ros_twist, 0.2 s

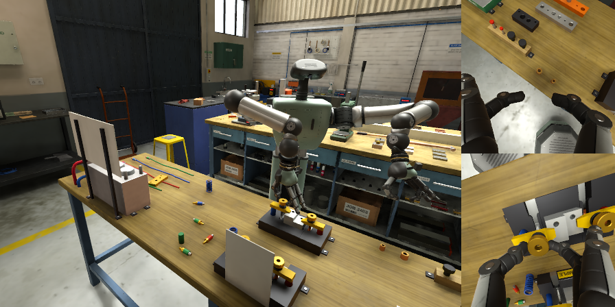R 551 -105 127, 1 0 -100, 67 74 1, 30, tips 0 -24 144, 23 86 142, 0 23 146, -23 86 142. L 587 335 189, 57 2 -82, 4 -100 0, 39, tips 0 30 129, 23 -101 131, 0 -28 131, -23 -103 129. Base. Camera 1435 -231 655, -93 -11 -35, -12 99 2

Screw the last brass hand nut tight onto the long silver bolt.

right_twist: {linear: {x: 0.000, y: -0.002, z: -0.001}, angular: {x: -0.01, y: 0.01, z: -1.94}}
right_gripper: {position: 0.014}
right_thumb: {thumb_x: 0.000, thumb_y: 0.000, thumb_z: 0.000}
right_index: {index_x: 0.000, index_y: 0.000, index_z: 0.000}
right_middle: {middle_x: 0.000, middle_y: 0.000, middle_z: 0.000}
right_ring: {ring_x: 0.000, ring_y: 0.000, ring_z: 0.000}
left_twist: {linear: {x: 0.000, y: 0.000, z: 0.000}, angular: {x: 0.00, y: 0.00, z: 0.00}}
left_gripper: {position: 0.040}
left_thumb: {thumb_x: 0.000, thumb_y: 0.000, thumb_z: 0.000}
left_index: {index_x: 0.000, index_y: 0.000, index_z: 0.000}
left_middle: {middle_x: 0.000, middle_y: 0.000, middle_z: 0.000}
left_ring: {ring_x: 0.000, ring_y: 0.000, ring_z: 0.000}
cmd_vel: {linear: {x: 0.000, y: 0.000}, angular: {z: 0.00}}
